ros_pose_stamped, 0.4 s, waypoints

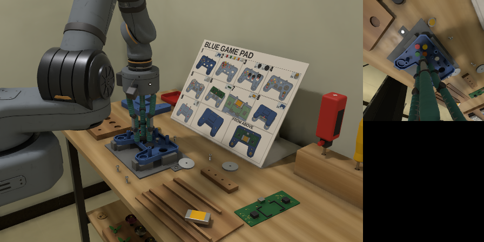R 440 139 49, 0 0 -100, 100 -3 0, 25. Base. Camera 13 -639 486, 54 74 -41, 81 -59 0
pose: {position: {x: 0.4402, y: 0.1390, z: 0.0491}, orientation: {x: -0.718, y: -0.696, z: 0.001, w: 0.002}}
gripper: {position: 0.0248}
base: {forward: 0.0000, left: 0.0000, turn_left: 0.000}

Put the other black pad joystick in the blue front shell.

pose: {position: {x: 0.4401, y: 0.1389, z: 0.0493}, orientation: {x: -0.718, y: -0.696, z: 0.000, w: 0.001}}
gripper: {position: 0.0399}
